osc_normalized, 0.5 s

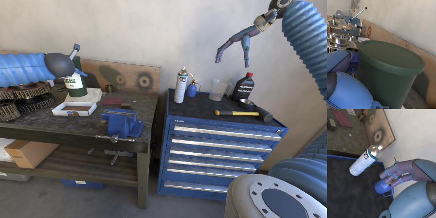R 348 -718 301, 0 0 -100, 100 0 0, 116, tips 15 -27 139, 23 111 142, 6 111 142, -11 111 137. L 898 -154 172, 65 -59 -48, -72 -67 -15, 84, tips 14 7 143, 23 -92 142, 6 -93 142, -11 -94 137. Camera 128 -68 346, 62 -62 -49, -67 -74 9

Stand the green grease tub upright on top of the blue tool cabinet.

[0.002, 0.001, 0.000, 0.000, 0.000, 0.000, -1.00, 0.000, 0.000, 0.000, 0.000, 0.000, 0.000, 0.000, 0.000, 0.000, 0.000, 0.000, 0.000, -0.010, -0.008, 0.010, 0.000, 0.000, 0.000, -0.18, 0.000, 0.000, 0.000, 0.000, 0.000, 0.000, 0.000, 0.000, 0.000, 0.000, 0.000, 0.000]
